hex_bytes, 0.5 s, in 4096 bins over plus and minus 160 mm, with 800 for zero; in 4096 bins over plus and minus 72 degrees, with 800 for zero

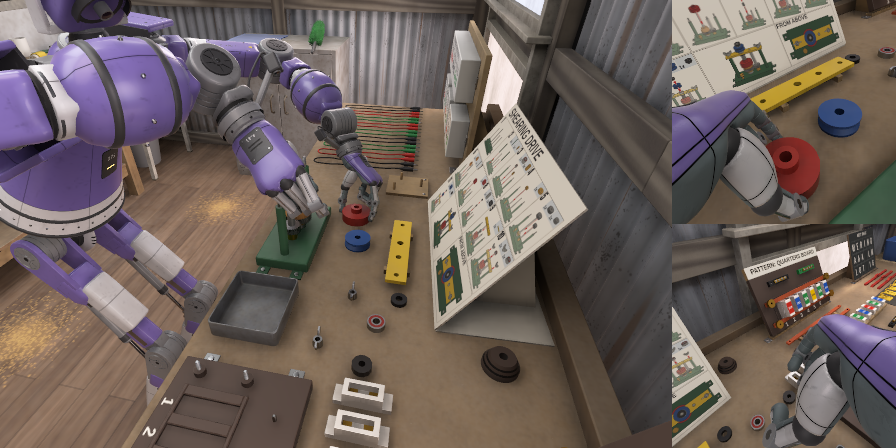R -21 290 463, 54 82 16, 28 0 -96, 25, tips 16 19 106, 16 74 108, 6 44 74, -10 40 66. L 49 510 775, -21 91 -37, -86 0 50, 40, tips 15 -9 125, 15 -86 126, 6 -44 65, -10 -41 57. Base. Camera 529, 0 58 82, 100 0 0

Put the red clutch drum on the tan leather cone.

800800800800800800BD6800800800800800800800800800800800800A098474A789E7FC69BBB38008008008008008008007F37E77FF7E47EE800800800
